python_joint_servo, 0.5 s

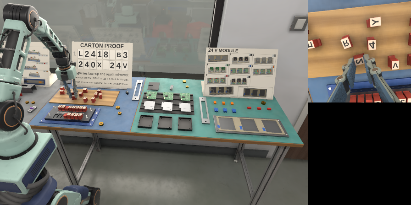R joints 4 41 11 98 -12 42 4, 549 38 36, 1 -1 -100, 16 -99 1, 21. Torso joints 337. Base. Camera -456 -591 746, 80 10 -59, 11 -99 -2
arm.servo_j([0.070, 0.719, 0.195, 1.707, -0.202, 0.728, 0.065])
arm.gripper.move(0.021)
torso.move(0.337)
base.move(0.000, 0.000, 0.000)

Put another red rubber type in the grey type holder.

arm.servo_j([0.074, 0.687, 0.202, 1.705, -0.194, 0.759, 0.059])
arm.gripper.move(0.011)
